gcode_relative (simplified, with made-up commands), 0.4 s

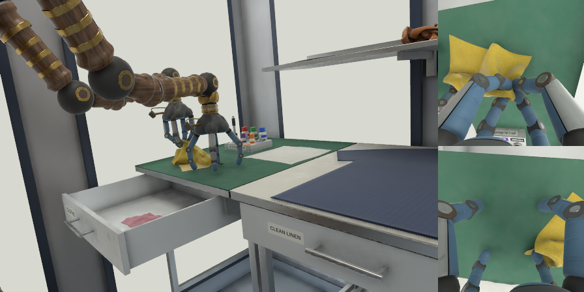R 693 20 826, -5 -7 -100, 66 75 -8, 139, tips 0 -79 179, 79 0 179, 0 79 179, -79 0 179. L 717 265 874, 0 -12 -99, -62 78 -9, 5, tips 0 14 174, 12 2 173, -1 -10 173, -9 1 172. Base. Camera 1 -883 1083, 61 77 -17, 77 -63 -11

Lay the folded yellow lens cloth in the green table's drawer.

T1 G91 G1 X2.3 Y0.5 Z-0.7 A0.0 B0.0 C0.0 S140.2
T1 M100 (middle) 0.2 0.7 -1.2
T2 G91 G1 X0.0 Y0.0 Z0.0 A0.0 B0.0 C0.0 S0.0
